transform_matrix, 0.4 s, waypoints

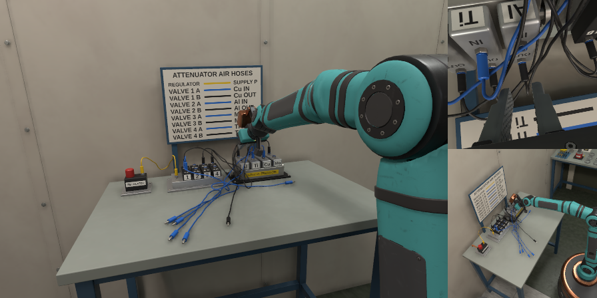R 872 -56 145, 82 5 -57, -7 100 -1, 24. Camera -80 308 380, 93 -27 -24, -29 -96 -4
matrix: -0.570 -0.074 0.818 0.872 -0.052 0.997 0.054 -0.056 -0.820 -0.012 -0.572 0.145; gripper: 0.024

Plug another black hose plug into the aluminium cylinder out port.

matrix: -0.754 -0.488 0.439 0.823 -0.426 0.873 0.239 -0.083 -0.500 -0.007 -0.866 0.165
